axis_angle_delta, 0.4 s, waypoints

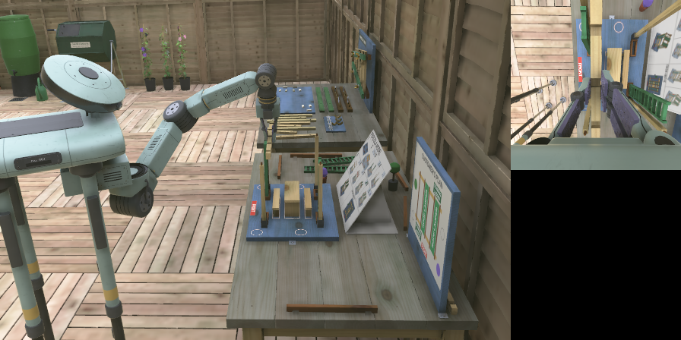R 761 72 330, 12 23 -96, 91 -42 1, 16. Base. Camera 78 -1602 962, 32 86 -39, 93 -36 -4

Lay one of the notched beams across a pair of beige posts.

position: -1.9 2.1 -1.2; rotation: -0.01 0.55 0.83 0.8; gripper: 0.0
base: 0.0 0.0 0.0
